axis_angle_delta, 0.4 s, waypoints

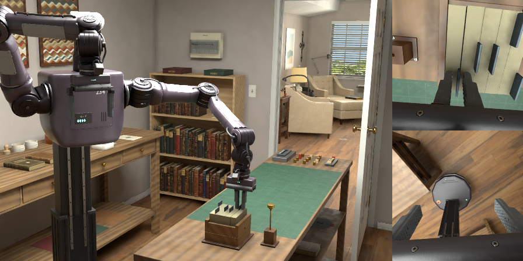R 430 -112 1415, 0 0 -100, 0 -100 0, 110. L 368 526 985, 0 0 -100, -86 -51 0, 15. Base. Camera 1807 -640 1650, -82 54 -19, 55 84 1

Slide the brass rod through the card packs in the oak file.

right position: -0.1 0.0 0.0
left position: 1.7 1.0 4.4; rotation: 0.64 0.01 -0.77 16.5
base: 0.0 0.0 0.0
